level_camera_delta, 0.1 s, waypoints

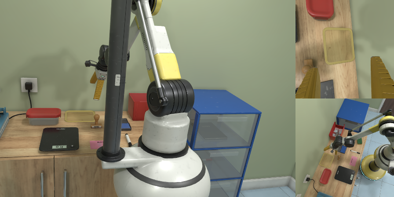R -246 483 1388, -29 91 30, -32 -39 86, 111. Camera 1378, 4 34 94, 99 -11 0

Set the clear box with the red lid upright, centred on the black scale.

R468503486492500508500
